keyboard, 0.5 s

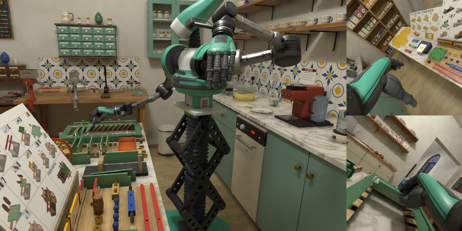R -469 418 1410, -67 73 -12, -72 -68 -15, 2, tips 14 39 124, 23 56 126, 6 56 125, -10 43 56, -22 42 51. L 116 87 710, -1 100 0, 21 1 98, 96, tips 15 12 123, 21 -106 124, 4 -106 125, -13 -107 122, -28 -104 102. Base. Camera 1366, 0 25 97, 100 -2 0

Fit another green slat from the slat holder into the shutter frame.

R> a1 f7 s5 i2 e1 j1 x2
